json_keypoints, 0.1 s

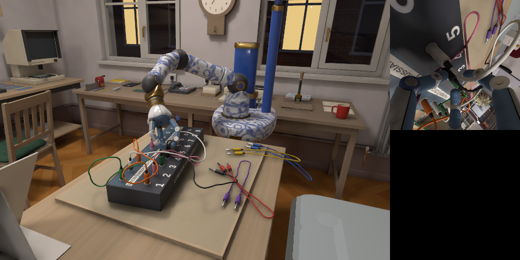R 690 -115 113, 55 48 -69, 51 45 73, 30, tips 0 -21 147, 20 12 147, -20 12 147. Base. Camera 1405 236 478, -88 -31 -36, -33 94 1
{"arm": {"points": [624.5, -172.8, 195.2, 677.1, -126.2, 94.8, 702.7, -103.6, 131.1], "thumb": [0.0, -21.3, 146.8], "index": [20.4, 12.0, 146.5], "middle": [-20.3, 12.3, 146.6]}, "base": [0.0, 0.0, 0.000]}

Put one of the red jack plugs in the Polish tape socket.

{"arm": {"points": [621.9, -175.3, 199.9, 674.3, -128.9, 99.1, 700.4, -105.8, 136.2], "thumb": [0.0, -21.8, 146.9], "index": [20.4, 11.0, 146.5], "middle": [-20.3, 11.3, 146.6]}}
